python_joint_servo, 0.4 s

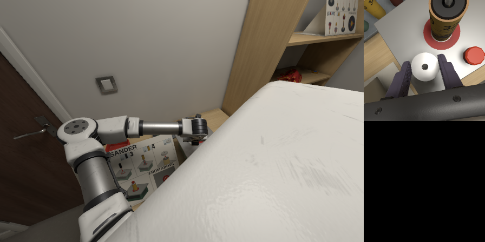R joints 1 99 94 128 115 79 -89, 474 -420 192, 34 -35 -87, -71 -70 0, 44. Torso joints 685. Base. Camera 227 -62 704, 51 -56 -66, -74 -67 0
arm.servo_j([0.024, 1.732, 1.644, 2.238, 2.003, 1.376, -1.550])
arm.gripper.move(0.044)
torso.move(0.685)
base.move(0.000, 0.000, 0.000)

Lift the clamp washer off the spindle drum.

arm.servo_j([0.059, 1.669, 1.754, 2.234, 2.125, 1.391, -1.677])
arm.gripper.move(0.034)
